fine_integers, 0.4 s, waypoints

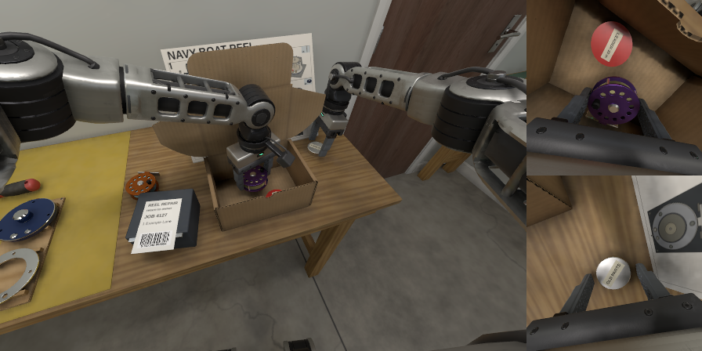R 598 -227 26, -3 13 -99, 99 13 -1, 69. L 466 -19 46, 6 3 -100, -51 86 0, 73. Base. Head -6 49. Camera 117 -8 460, 65 -7 -76, -10 -99 0
59827,-22654,2561,-19957,-22821,-1266,6930,46650,-1890,4643,-8087,29697,228,7290,0,0,0,-1003,8618

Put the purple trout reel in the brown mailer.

59790,-22625,1663,-19982,-22821,-1265,6930,46586,-1911,2653,-8070,29685,199,6064,-27,3,-4,-1023,8607
